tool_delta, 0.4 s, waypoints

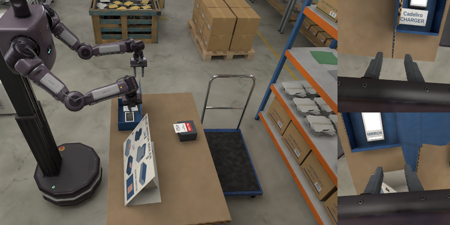R -139 1070 1119, 12 98 14, 98 -13 12, 40. L -140 1045 1443, 2 99 -15, -99 0 -15, 40. Base. Camera 1288, 5 69 72, 100 -6 0

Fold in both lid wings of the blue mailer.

R492551484515504498500 L499500500500500500500 B500500500
